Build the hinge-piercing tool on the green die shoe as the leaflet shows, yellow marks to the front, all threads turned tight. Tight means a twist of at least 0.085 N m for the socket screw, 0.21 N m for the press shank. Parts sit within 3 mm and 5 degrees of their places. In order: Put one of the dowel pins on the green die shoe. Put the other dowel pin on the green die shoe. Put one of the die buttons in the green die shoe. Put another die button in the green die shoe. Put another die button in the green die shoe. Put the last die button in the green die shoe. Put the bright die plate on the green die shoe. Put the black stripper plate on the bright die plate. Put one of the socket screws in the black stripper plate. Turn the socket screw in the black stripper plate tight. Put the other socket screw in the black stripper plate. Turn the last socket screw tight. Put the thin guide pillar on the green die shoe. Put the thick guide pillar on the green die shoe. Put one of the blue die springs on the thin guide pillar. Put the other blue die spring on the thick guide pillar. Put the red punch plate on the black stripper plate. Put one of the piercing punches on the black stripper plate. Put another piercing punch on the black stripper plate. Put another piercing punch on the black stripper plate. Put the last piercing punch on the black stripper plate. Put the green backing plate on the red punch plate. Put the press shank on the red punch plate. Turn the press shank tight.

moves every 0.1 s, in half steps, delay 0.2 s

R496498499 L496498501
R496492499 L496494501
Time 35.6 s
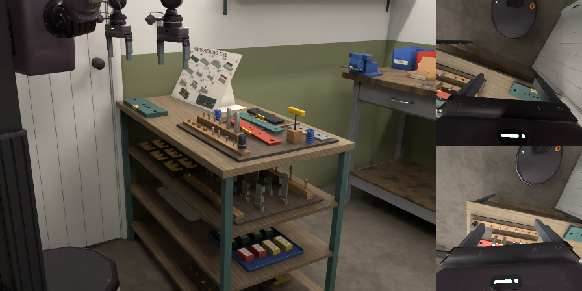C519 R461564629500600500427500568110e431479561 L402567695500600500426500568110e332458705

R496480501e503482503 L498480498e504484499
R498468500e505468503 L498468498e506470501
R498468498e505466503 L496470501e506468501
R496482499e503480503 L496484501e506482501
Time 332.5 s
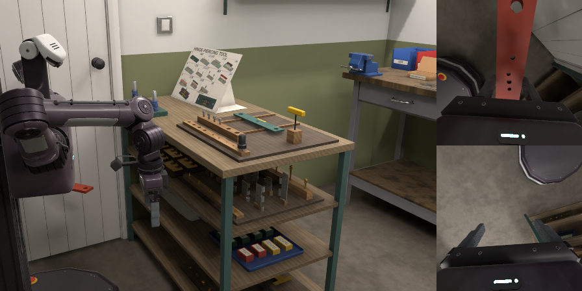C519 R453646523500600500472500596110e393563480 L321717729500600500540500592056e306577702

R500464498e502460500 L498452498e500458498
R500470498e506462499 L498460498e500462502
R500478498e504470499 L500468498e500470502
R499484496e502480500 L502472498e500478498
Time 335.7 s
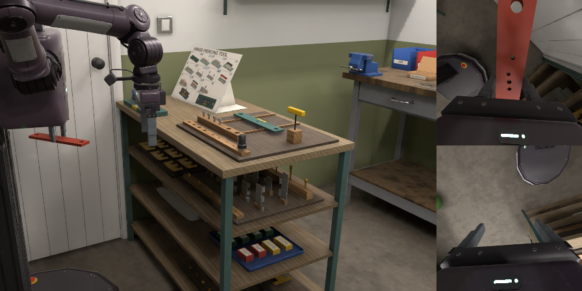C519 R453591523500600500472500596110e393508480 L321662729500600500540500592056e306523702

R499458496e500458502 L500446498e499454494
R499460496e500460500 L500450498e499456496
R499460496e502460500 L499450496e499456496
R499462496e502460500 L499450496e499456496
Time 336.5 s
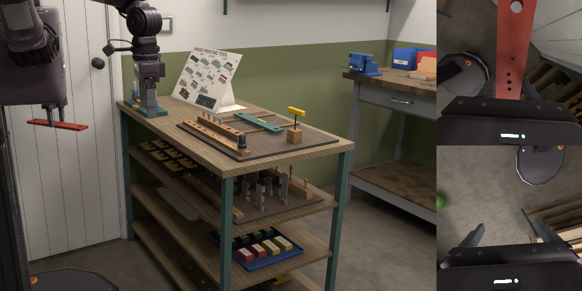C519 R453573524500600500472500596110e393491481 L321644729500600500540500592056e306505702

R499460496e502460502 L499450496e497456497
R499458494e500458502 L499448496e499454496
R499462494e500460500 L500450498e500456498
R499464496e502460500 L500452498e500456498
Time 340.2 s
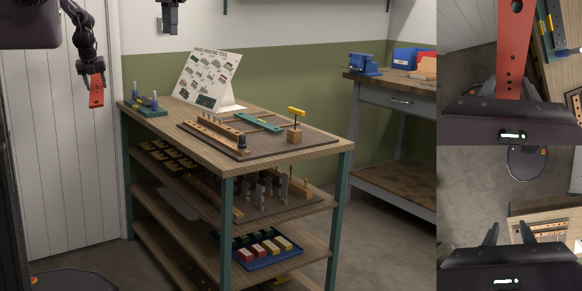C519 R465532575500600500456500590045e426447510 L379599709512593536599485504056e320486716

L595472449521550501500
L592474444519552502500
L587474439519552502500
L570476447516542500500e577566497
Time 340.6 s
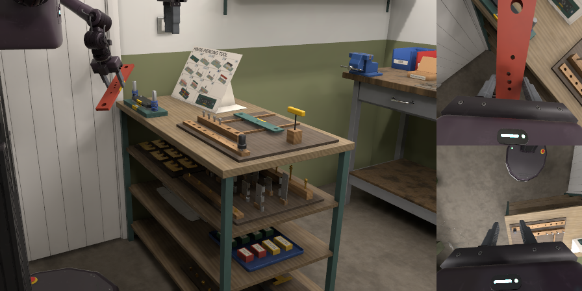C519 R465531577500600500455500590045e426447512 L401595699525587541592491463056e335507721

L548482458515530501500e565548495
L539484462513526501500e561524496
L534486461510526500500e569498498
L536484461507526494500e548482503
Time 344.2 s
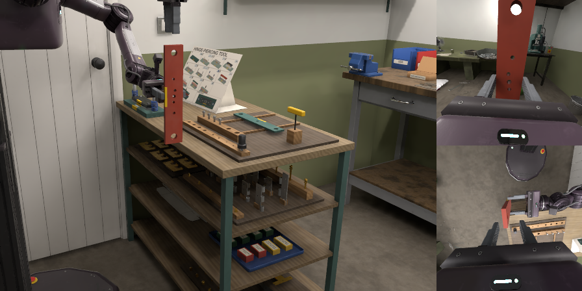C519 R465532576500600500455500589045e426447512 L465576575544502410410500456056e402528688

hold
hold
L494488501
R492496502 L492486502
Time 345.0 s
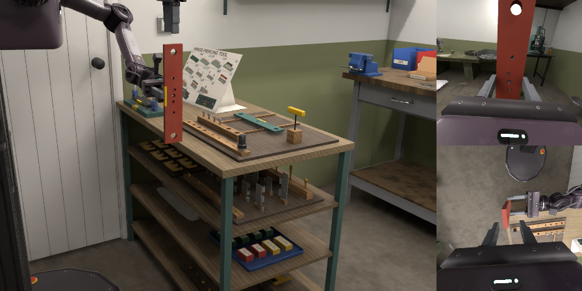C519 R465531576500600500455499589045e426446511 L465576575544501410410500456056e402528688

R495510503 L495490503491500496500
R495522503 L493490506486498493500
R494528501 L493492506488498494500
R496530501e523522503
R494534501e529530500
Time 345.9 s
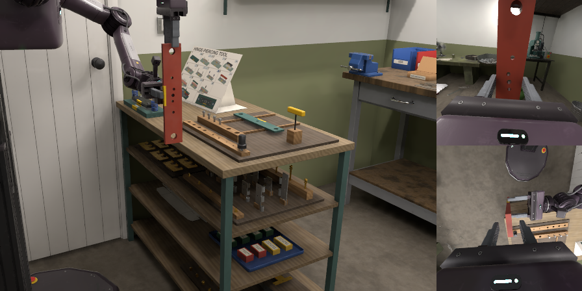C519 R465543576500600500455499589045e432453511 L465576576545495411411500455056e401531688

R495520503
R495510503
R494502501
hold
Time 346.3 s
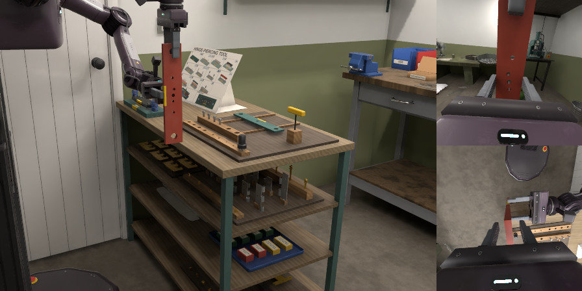C519 R465549576500600500455500590045e434455511 L465576576545495411411500455056e401531688

R496498501500500500460
R496498501500500500460
R494498501500500498460
R494496501500500498460
R497496503500500500472
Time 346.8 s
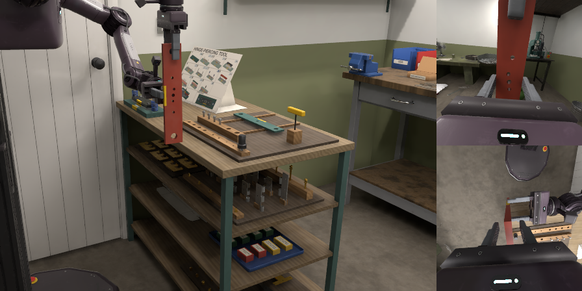C519 R465549576500600500455499590035e434455511 L465576576545495411411500455056e401531688

hold
hold
hold
hold
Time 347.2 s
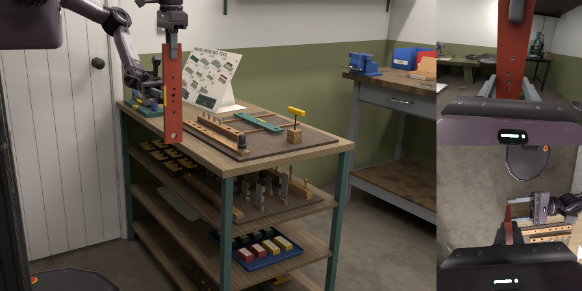C519 R465549576500600500455500589012e434455512 L465576576545495411411499455056e401531688

hold
L496494501500500498536
hold
hold
hold
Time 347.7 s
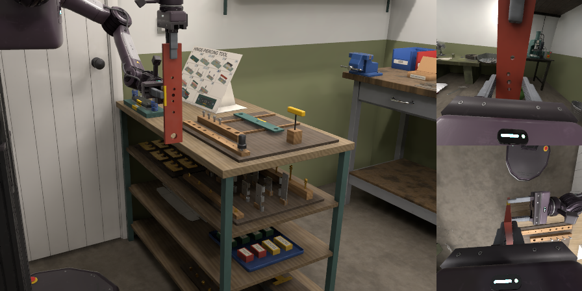C519 R465549576500600500455500589012e434455511 L465576576545496411411499455056e401531688

hold
hold
hold
hold
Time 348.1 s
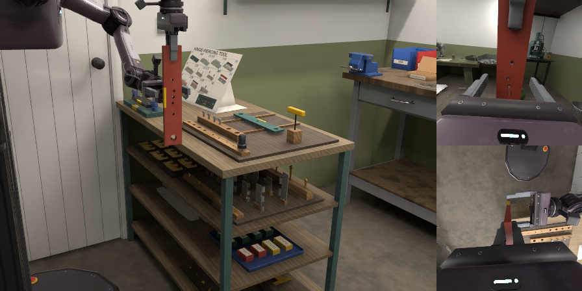C519 R465551576500600500455500590012e434456511 L465575576545495411411500455092e401531688

hold
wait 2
L496500501
L494502501
hold
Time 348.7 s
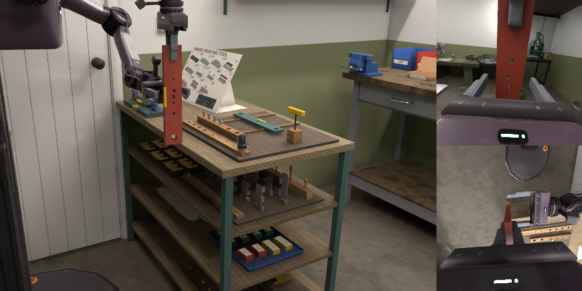C519 R465550576500600500455500590012e434456511 L465575576545495411411500455092e401531688

hold
L497498503
hold
R494488501500494500500
R494488501500456500500e501498506
R496490501500418498500e505504503
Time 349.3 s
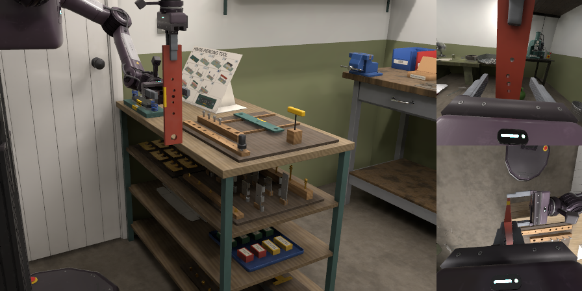C519 R465550576500600500454499589012e434455511 L465576576545495411411500455092e401532688

R496490501500402498500e501500506
R496490501500398500500e496490509
R494488501500398500500e501498506
R497486503500398498500e503500505
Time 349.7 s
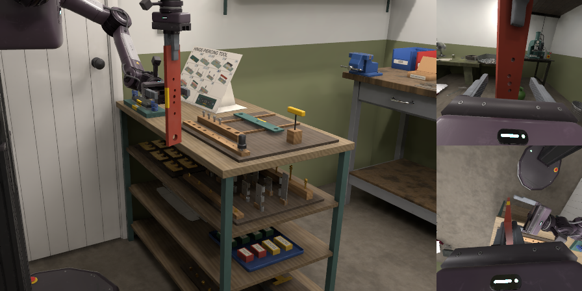C519 R465551576500600500412500547012e434455511 L465576576545495411411500455092e401532688

R495488503500396498500e501496506
R497490503500398500500e503502503
R496490501500398500500e501500504
R496490501500398500500e499494506
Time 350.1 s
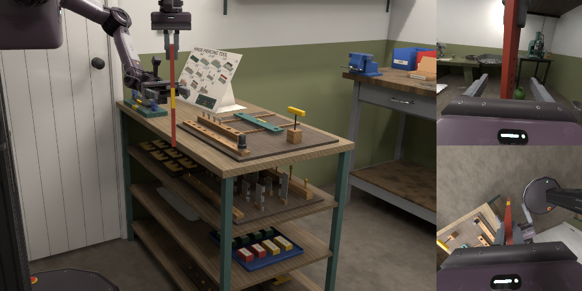C519 R465550576500600500404500471012e434456511 L465576576545495411411500455092e401532688

R494488501500398498500e503500503
R494488501500398498500e501498504
R494488501500398500500e497494507
R497488503500398500500e503500503
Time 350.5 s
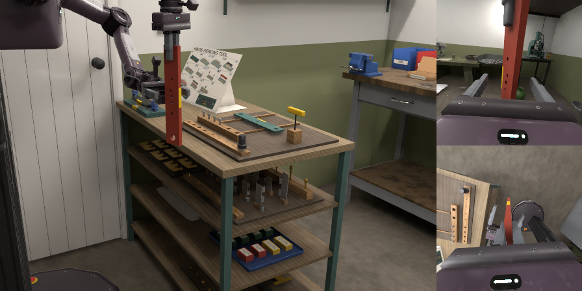C519 R465550576500600500453500412012e434456511 L465576576545495411411500455092e401532688

R497488503500398498500e501498504
R496490501502404498500e495490507
R496490501500442500500e495490507
R496488501500480500500
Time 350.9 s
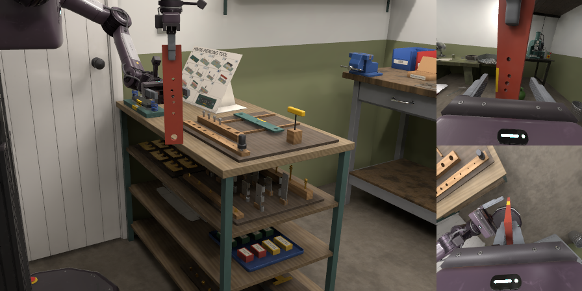C519 R465550576500600500529500404012e434455512 L465576576545495411411500455092e401532688

hold
hold
L501504496506500501480
L506508488511500504460
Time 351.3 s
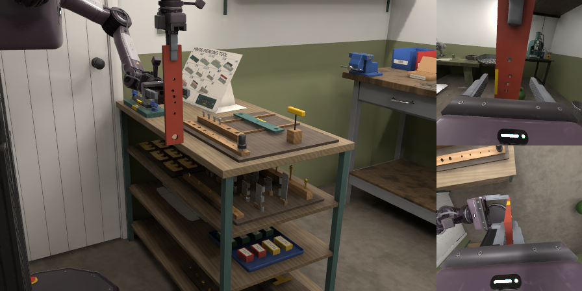C519 R465550576500600500545500411012e434455512 L465576576545495411411500455092e401532688

L504506491509500502460
L498502498502500502460
L495498503500500500460
L495496503500500500460
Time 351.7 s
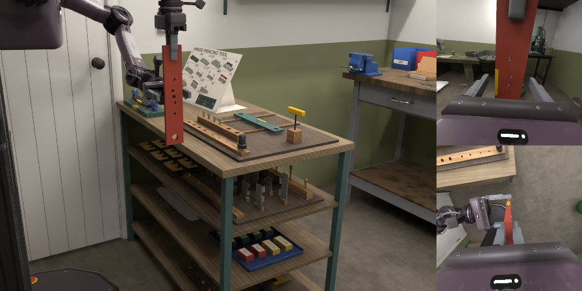C519 R465550576500600500545500411012e434455512 L466577574545501411411501455074e402530687

R495488503 L497496503500500500460
L496498501500500498490
L496498501500500498490
L496498501500500500490
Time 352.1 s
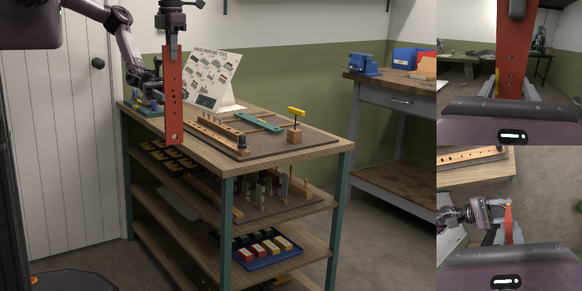C519 R465550576500600500545500411012e434455512 L466577574545501411411500455056e402530687

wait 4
R494488501500500500532
hold
hold
hold
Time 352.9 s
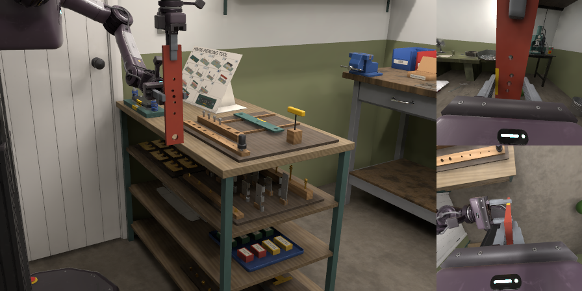C519 R465550576500600500545500411012e434455512 L466577574545500411411501455056e402530687

hold
hold
hold
hold
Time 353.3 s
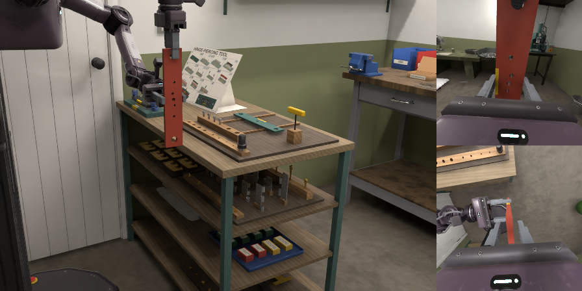C519 R465549577500600501545500411044e433454512 L466579574545502411411500455056e402530687

hold
R496500501
hold
hold
hold
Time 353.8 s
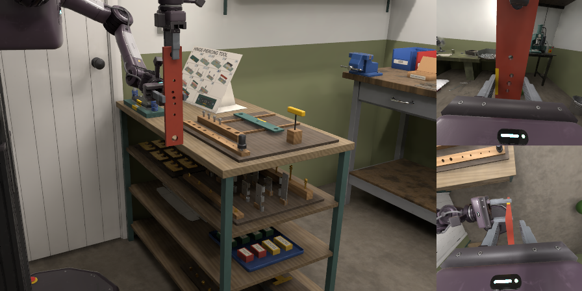C519 R465549576500600500545500411044e433454512 L466578574545502411411501455056e402530687

R494486501 L496490501
R494470501
R494452501
R494442501
R494444499
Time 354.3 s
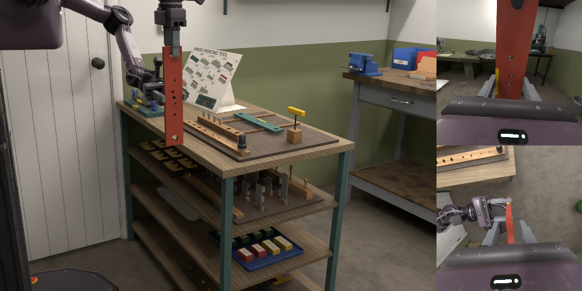C519 R465545576500600500545500411044e431452511 L466578574545502411411501455056e402530687

R495452497500502500540 L497492505
R494466493500506500540 L499496515500498502500
R493480489500514500540 L500500529504494507500
R493488485498532500540e504508491 L503506551507492515500
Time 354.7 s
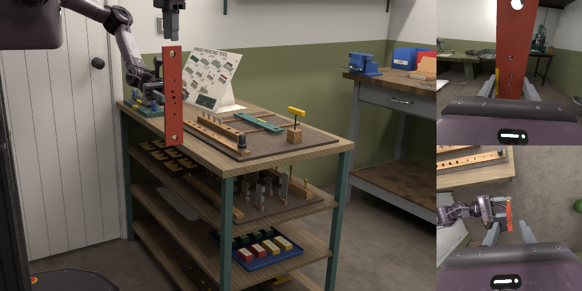C519 R464534576500600501544501410044e427448510 L466578575545502411411500455056e402530688

R489492480498550500540 L505512569509490521500
R487496468500568500539 L508518588512486526500
R486500458500580500500e481504470 L509522601515484529500e476450549
R484504450500586500500e471492474 L510524606517484531500
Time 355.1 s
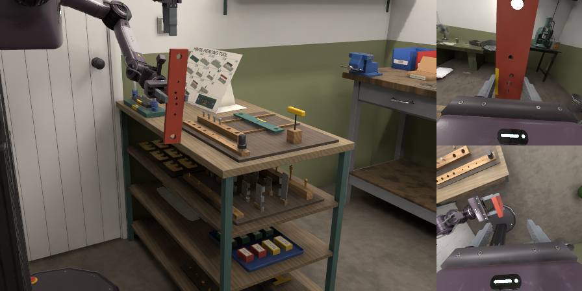C519 R463532571500600500516500401092e426451505 L468582587550516415415491448056e398523697

R484504450500586500500e471496474 L508524607518484533500
R484504450500586500500e473500473 L505522610518482533500
R484504450498586500500e472498476 L500520609517482531500e461470536
R485502452498580500500e473496480 L496514610515480529500e455476535
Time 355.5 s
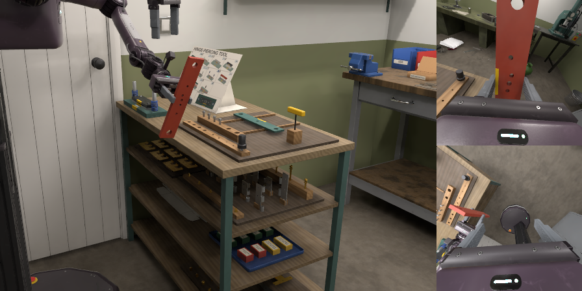C519 R461533559500600501445501417110e418450497 L470590613552544427428477434056e392511706

R486502456500574500500e472494484 L489510613513474530500
R487502462500566500500e476496487 L485504614510468526500
R488502464500564500500e477494491 L478502612508466525500
R487504462498570500500e479496490 L474500611507466523500
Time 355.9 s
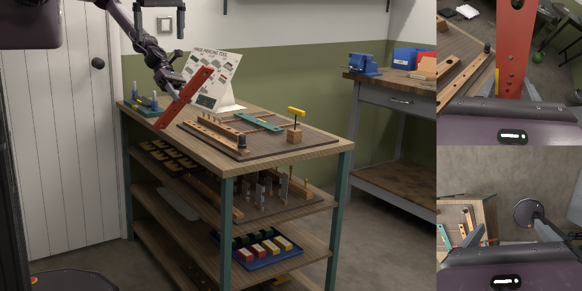C519 R459534550500600501411500455110e411450491 L469594634551562441446470421056e382505713

R486502458498580500500e477498489 L470496612509464522500
R485504454500584500500e469494489 L466494610510464524500
R487504452500586500500e468496487 L463494607508466525500
R486504450500586500500e471496490 L457492606508464525500e448494516
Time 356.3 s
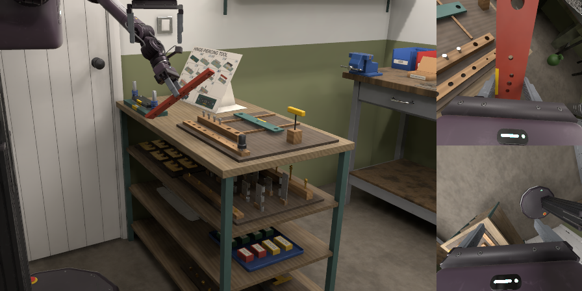C519 R457535542500600500400500510110e404450487 L463595659551576460476468409056e371499718

R486504450500584500500e470492495 L448492604508460525500
R487502454498582500500e472494494 L438488598505454523500
R486502458498576500500e480502492 L431486592503450522500
R487504462500564500500e481496498 L421486586501448522500
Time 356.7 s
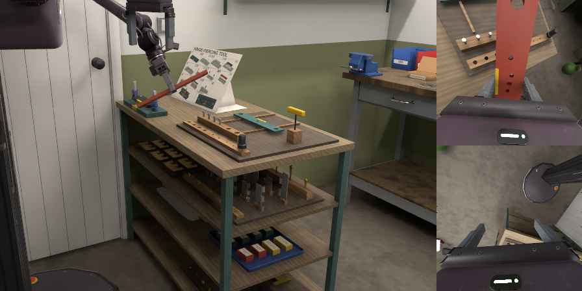C519 R455537532500600501427499569110e396450484 L454595681544587478510471405056e359498721

R490502467500550500500e484492502 L416484579501448524500
R493500477500536500500e494498501 L407486569501448524500
R494500485500524500500 L400488558501446524500
R496502491 L393494545498442527500
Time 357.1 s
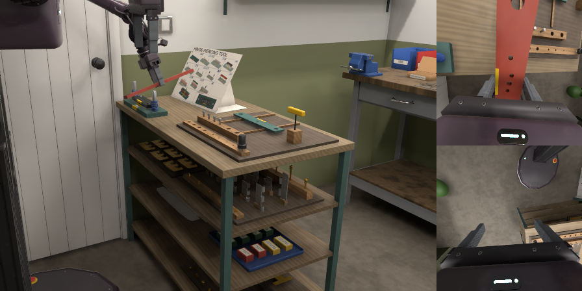C519 R453537525500600500465500594110e391450483 L437594699533594493551477417056e346497722

L390498531496440528500
L397500515496444526500
L407500505495452522500
L422500499496460519500
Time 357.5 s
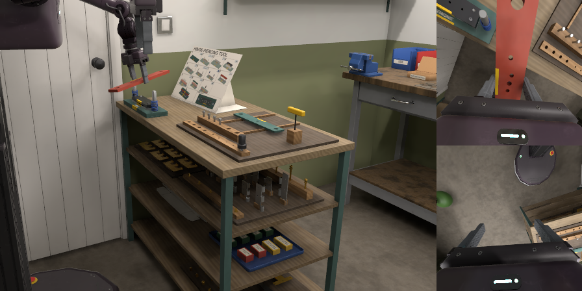C519 R453538524500600500472500596110e391451482 L414594708515599501585488449056e336499721

L436500496497470515500
L456496496498480511500
L470494497499486506500
L485492495501494504500
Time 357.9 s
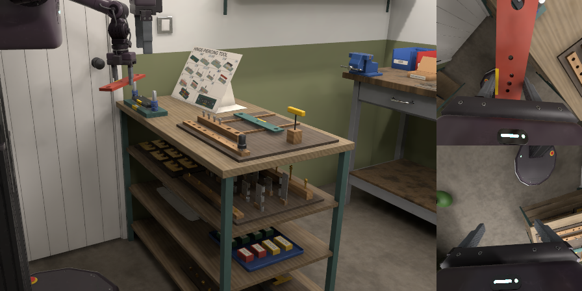C519 R453538524500600500472500596110e391451482 L400596708502600500597498476056e330500720

hold
hold
hold
hold
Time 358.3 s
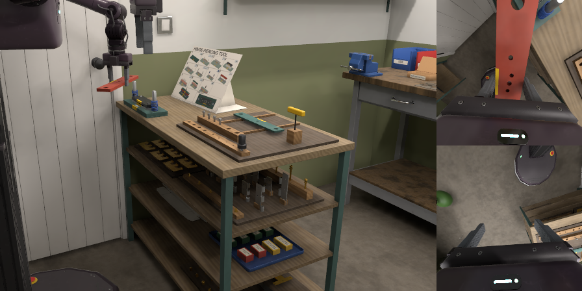C519 R453538524500600500471500596110e391451482 L397596708500600500598500480056e330500720

R497498495
R498500490 L498488498
R500502490
hold
hold
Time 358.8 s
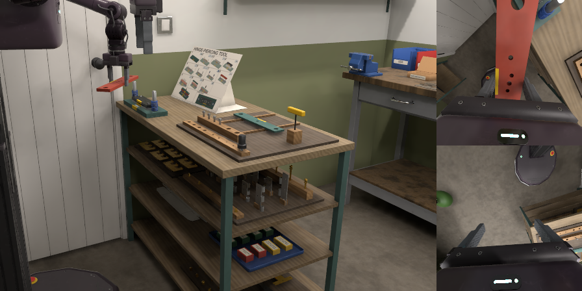C519 R453538523500600500472500596110e391451482 L397596708500600500598500480056e330500720

R497500495
hold
B501500500
B506499499
B514497496
B523494494
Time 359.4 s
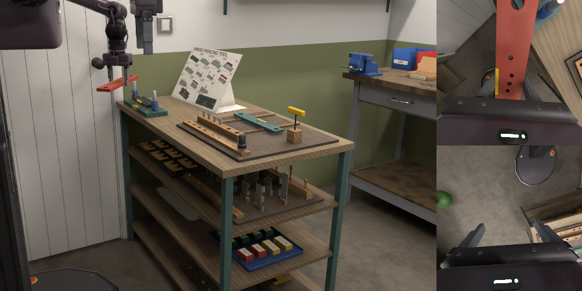C519 R453538523500600500471500596110e392451482 L397596708500600500598500480056e331500720

B530492493
B537491491
B542490489
B547489488
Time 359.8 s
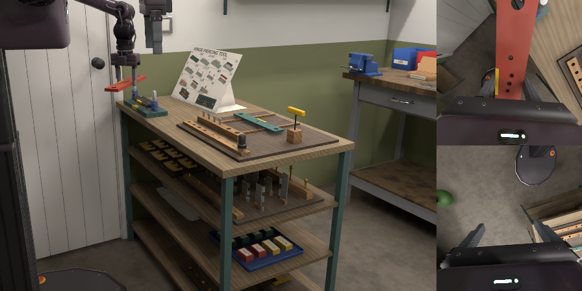C519 R463538522500600500473500596110e403451482 L411596708500600500598500478056e348500721

B549488488
B551488488
B551488488
B551488487
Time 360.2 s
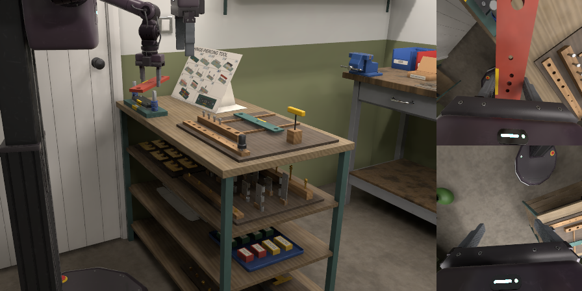C519 R483538518500600500477500597110e421451481 L437597706500600500597500474056e374500722

B548488488
B545489489
B540491490
B533492492
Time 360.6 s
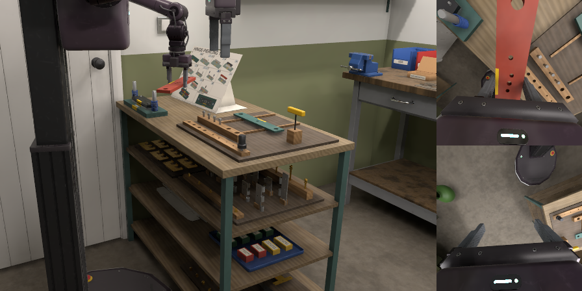C519 R503538514500600500480500598110e439451479 L464597704500600500596500471056e401500722

B526494494
L491488498 B519496495
B511498497
hold
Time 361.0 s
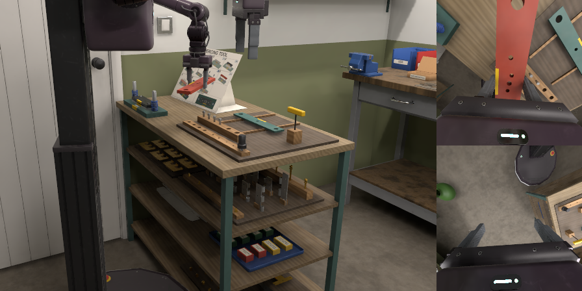C519 R515538511500600500483500599110e448451477 L481596702500600500595500468056e416500721

hold
hold
hold
hold
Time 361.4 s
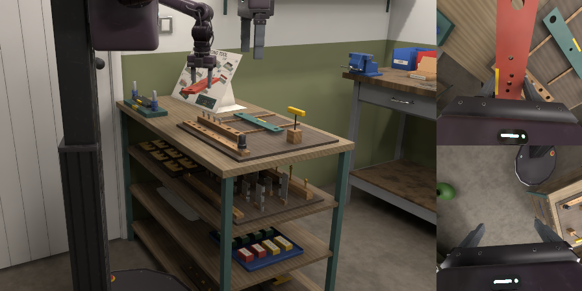C519 R516538511500600500483500599110e449451477 L482596701500600500595500468056e417500721

hold
hold
hold
hold
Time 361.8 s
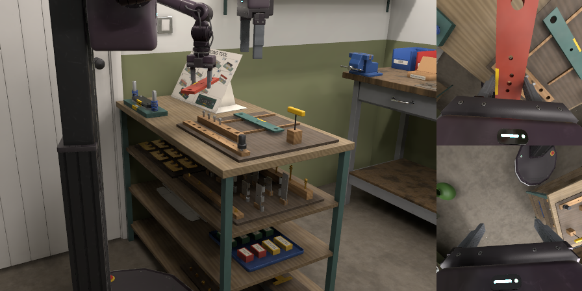C519 R517538511500600500483500599110e450451478 L483597702500600500595500468056e418500721

L485498506500496500500
L473500518500492500500
L455496535500488500500
L443492548502484500500
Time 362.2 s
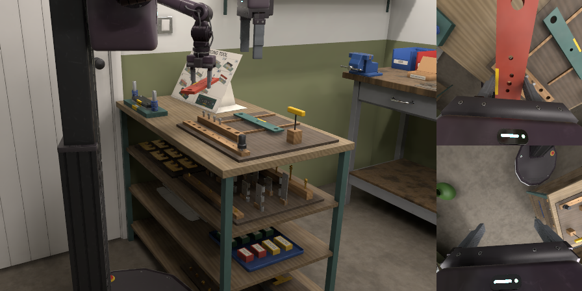C519 R516538511500600500483500599110e450451478 L481598703500600500595500470056e414500721

L427496556502480500500
L420498562500478500500
L418498564500476500500
L423496565502476500500
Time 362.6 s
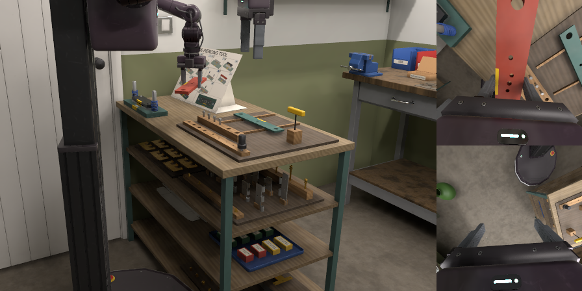C519 R516538511500600500483500599110e450451478 L468599714500600500598500483056e397502716

L422496563502478500500
L422496563500478500500
L420496563500476500500
L421496565502476500500
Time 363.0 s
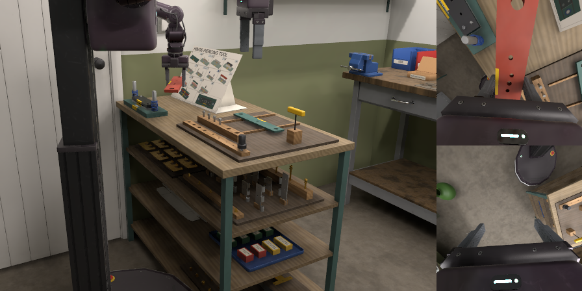C519 R516538511500600500483500599110e450451478 L450601729500600500600500500056e385501710

L421496565502476502500e475498481
L420496563502478502500e480502484
L420496563502478500500e485500489
L420494563502476500500e493496497
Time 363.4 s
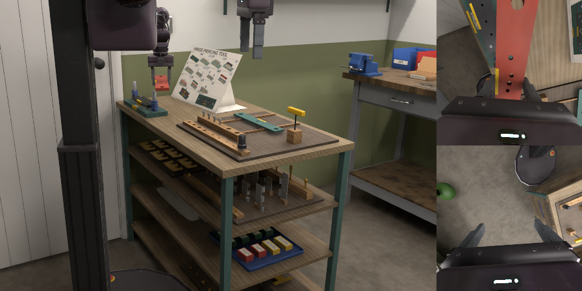C519 R516538511500600500483500599110e450451478 L433603745500600499598500518056e379500705

L420494563502476500500e498500500
L422496563502478502500
L426496560500478502500
L432494555502480500500
